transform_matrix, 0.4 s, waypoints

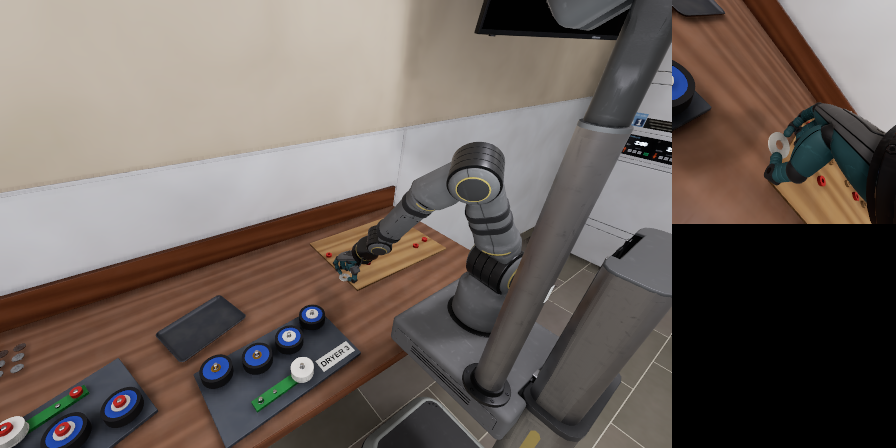R 396 167 905, 0 0 -100, 99 12 0, 17, tips 14 18 91, 14 58 92, 5 37 53. Base. Camera -183 633 1540, 69 -51 -51, -58 -81 3
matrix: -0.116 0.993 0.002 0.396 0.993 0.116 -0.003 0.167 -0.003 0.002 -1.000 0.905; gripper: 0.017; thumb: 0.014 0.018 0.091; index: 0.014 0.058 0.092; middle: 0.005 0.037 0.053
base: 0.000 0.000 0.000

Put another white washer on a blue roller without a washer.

matrix: -0.509 0.860 0.008 0.362 0.860 0.509 0.000 0.333 -0.004 0.007 -1.000 0.918; gripper: 0.002; thumb: 0.014 0.024 0.089; index: 0.015 0.051 0.090
